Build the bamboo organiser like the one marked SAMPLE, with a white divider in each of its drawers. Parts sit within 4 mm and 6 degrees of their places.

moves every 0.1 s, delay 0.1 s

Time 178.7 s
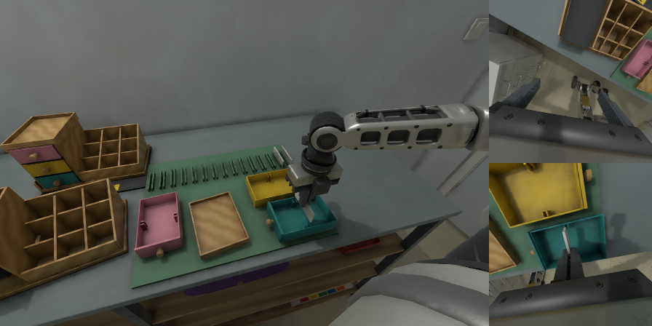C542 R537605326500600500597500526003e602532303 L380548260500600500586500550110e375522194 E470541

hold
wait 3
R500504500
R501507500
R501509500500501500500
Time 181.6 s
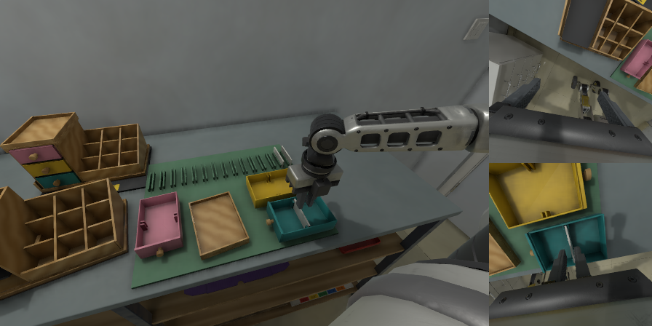C542 R537605326500600500597500525016e603533302 L380548260500600500586500550110e375522194 E470541

hold
R500500500
hold
B500500505
B500500518
B500500536
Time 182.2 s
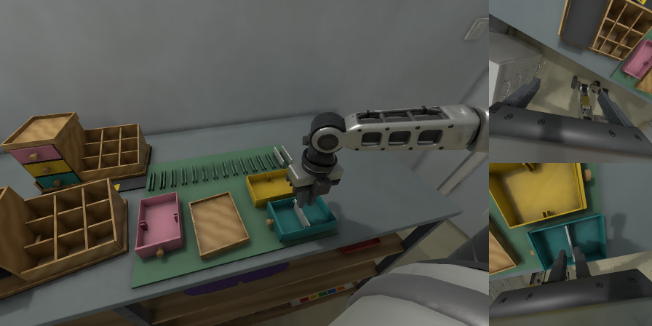C542 R537605326500600500597500525016e602533303 L380548260500600500586500550110e376522192 E470541

R499500500 L499500499 B500500550
L499500498 B500500558
R499500500 B500500558
B500500550
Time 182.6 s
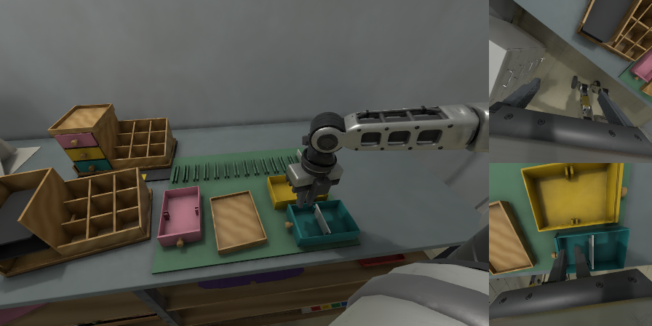C542 R537605326500600500597500525016e603533302 L380548259500600500586500550110e376522193 E470541

B500500535
R501500500 L501500501 B500500516
R502500500 L501500502
hold
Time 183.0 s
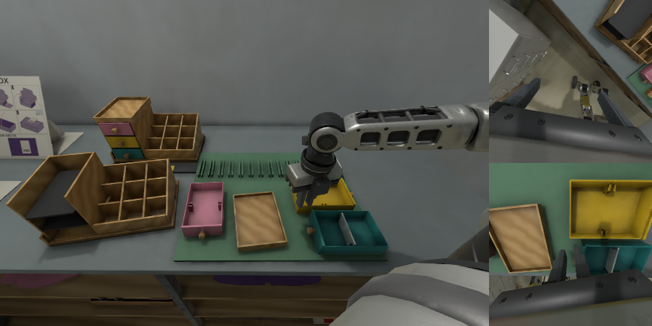C542 R537605326500600500597500525016e603533302 L380548259500600500586500550110e376522194 E470541

hold
hold
R506497508500501500500
R513495518500502500500
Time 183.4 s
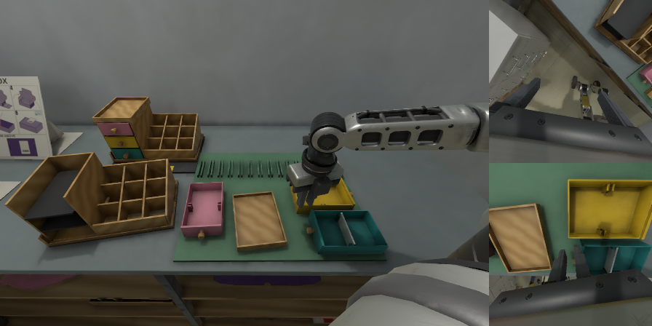C542 R537605326500600500597500525016e603533302 L380548260500600500586500550110e376522194 E470541

R520492528500503500500
R526490535500504500503
R529489540500506500500
R530489544500508500500
